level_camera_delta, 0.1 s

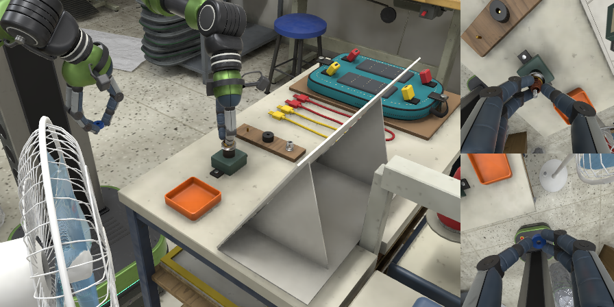R -257 484 767, 0 100 0, -77 0 -64, 11, tips 0 -14 145, 12 14 146, -12 13 146. L -10 563 833, 0 100 0, 14 0 -99, 8, tips 0 14 146, 12 -13 147, -12 -9 148. Base. Camera 647, -1 59 81, 100 1 0

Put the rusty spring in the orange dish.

R500500500500500500489t500509497i500493497m500493497 L500498500500500500492t500489497i500508498m500506497 B500500500
